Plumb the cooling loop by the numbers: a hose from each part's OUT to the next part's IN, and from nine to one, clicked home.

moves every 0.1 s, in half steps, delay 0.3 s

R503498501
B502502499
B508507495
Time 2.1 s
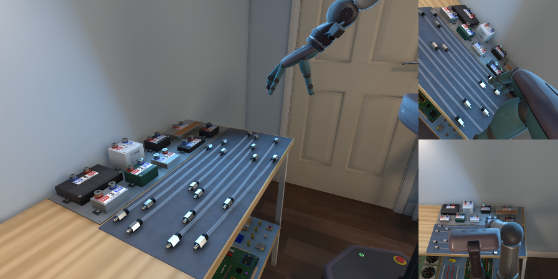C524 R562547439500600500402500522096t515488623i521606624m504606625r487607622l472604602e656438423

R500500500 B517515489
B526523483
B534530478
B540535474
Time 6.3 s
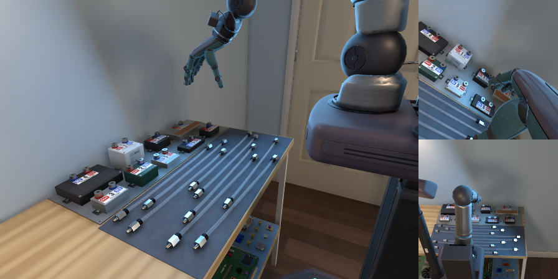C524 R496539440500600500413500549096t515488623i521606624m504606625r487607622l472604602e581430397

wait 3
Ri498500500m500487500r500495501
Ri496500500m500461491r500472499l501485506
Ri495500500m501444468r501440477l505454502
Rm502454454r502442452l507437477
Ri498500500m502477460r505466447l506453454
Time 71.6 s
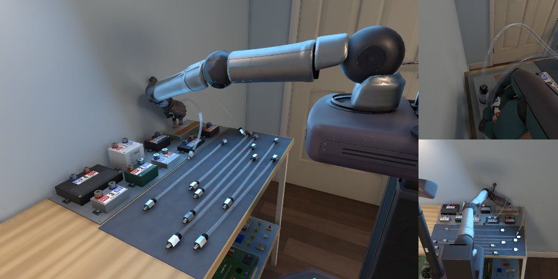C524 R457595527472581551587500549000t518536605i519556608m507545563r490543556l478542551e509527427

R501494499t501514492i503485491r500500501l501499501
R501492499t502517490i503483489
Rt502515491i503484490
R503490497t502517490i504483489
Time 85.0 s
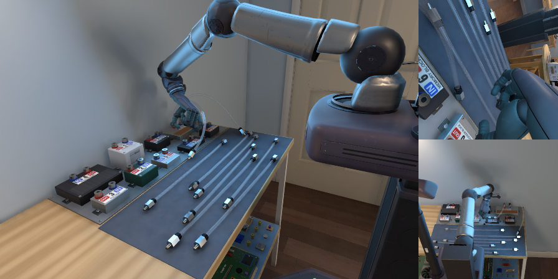C524 R476587463474589463593512465028t516517607i516576608m506544574r490540566l478539559e513495429

R512532492507494504500t501505500i501495500
R523566487517488509500
R529592481522484512500i501495500
R525596485522486512500i500496500
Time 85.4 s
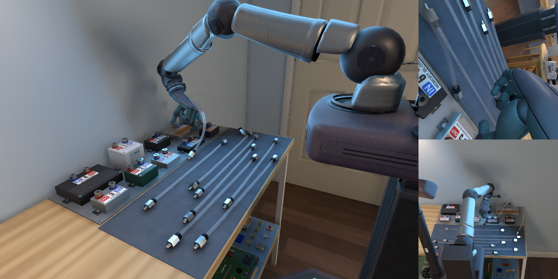C524 R476586463474589462593511464028t516517607i516576608m506544574r490540566l478539559e513496429

R517588489515490508500t500501500
R511574495t500498500i499500500
R506556497t500504498i501493498m500500499r500500499l501500499
R504542499t500503500i500499500m501500500r500500501l501500500
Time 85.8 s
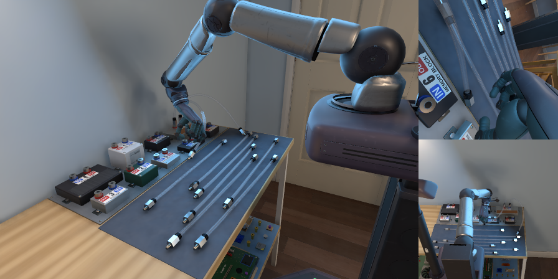C524 R479599460472591469594520473020t517522607i517571608m506544574r490540566l478539559e510494424

R503526500t500507498i501493498m500500499r500500499l501500499
Rt500500501i499503501m500500501r500500501l500500501
Rt500499500
Ri499504501
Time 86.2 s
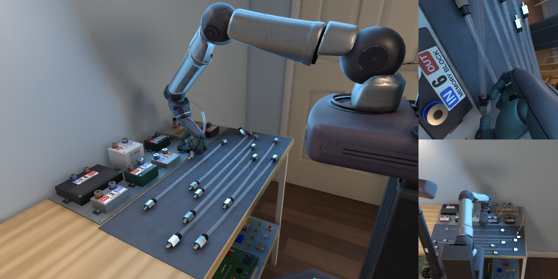C524 R480611460471591472594522476015t517525606i517566607m506543574r490540566l479539559e509500423

Ri500501500
Rt501504500i501495500
R503500500499502501500
R501502501497502503500i500495500
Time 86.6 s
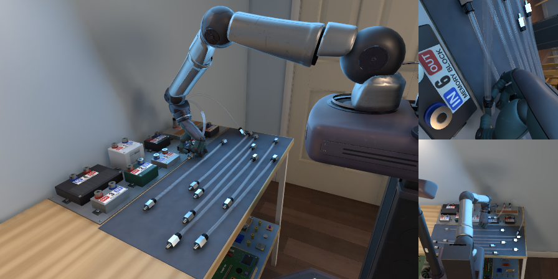C524 R481612460471592472594522476016t517525606i517569608m506543575r490540566l479539560e509501424

Rt500503500i500495500
R501500501497500503500i501495500
Rt500502500i501495500
Rt500502499i501496498m500500499r500500499
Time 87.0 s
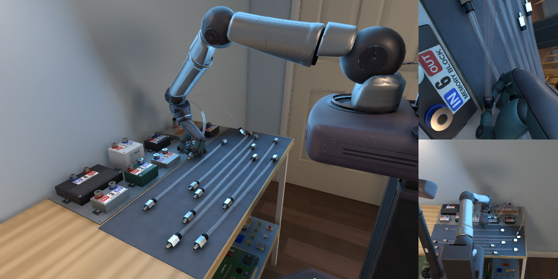C524 R481613460470591471594523475009t518529606i518563608m506543575r490540567l479539560e509501424

Rt501513493i502487492m500500497r500500497l500500498
Rt503522487i504480486l501500497
Rt503525484i505478483m500500497r500500497
R501498499t503526484i506476483m500500497r500500497l501501497
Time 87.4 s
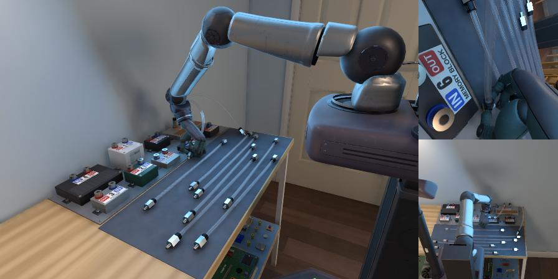C524 R480613460469590470594523474006t517530607i518560608m506543574r490540566l479539560e509501425

R503490500t503527483m500500497r500500497
R504480499t503527482m500500497r500500497l500500498
R503462500t502527481m500500497r500500497l500500498
R501452499
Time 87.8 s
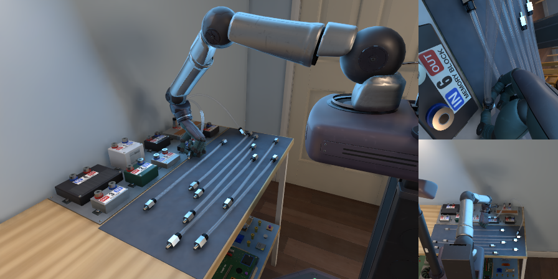C524 R480612460469590470594523474005t518531607i518560608m507544570r490540562l479540556e509501425

R501462499i506476482m500500497r500501497l500501498
hold
Rm500500497l500501498
hold
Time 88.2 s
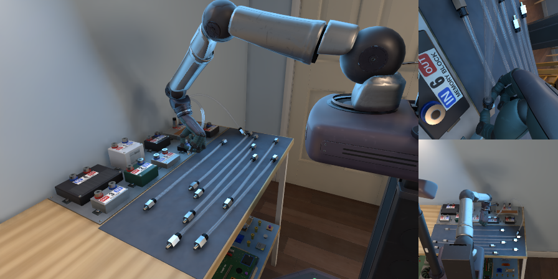C524 R481607460469590470594523474005t520532608i518560608m507544567r490540559l479540554e510497424

Ri506475482m500501498r500501499
R501492501503500500500
R500464511511498500500
R496434523523494501500r499501499l500501499
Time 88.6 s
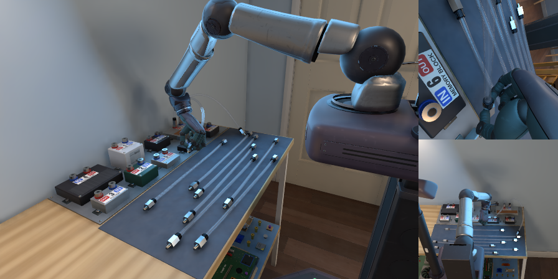C524 R481605460470590470594523474005t520532608i518560608m507544563r490541557l478541552e510496424

R492418541534490501500
R490422556541486500500
R491434569545486499500
R492446576547486497500
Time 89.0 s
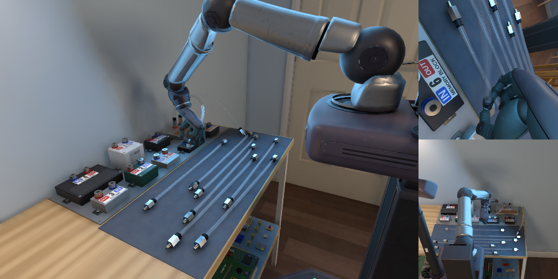C524 R480599463470592477594525478005t520532608i518560608m507545563r490542556l478542551e510492421

R496456578547484497500
R500462579545484496500
R507468578545482496500
R517474580545482496500
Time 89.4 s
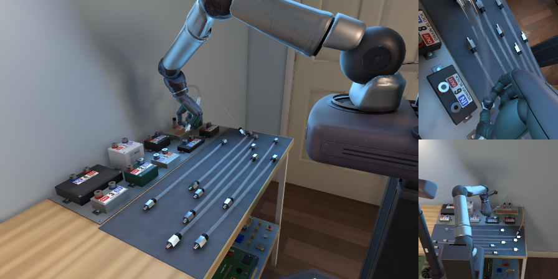C524 R478588475472596499596528493005t520532608i518560608m507545563r490542556l478542551e510485413

R530480576545482496500
R544484574547482494500
R554488570546480493500
R563494567546480493500
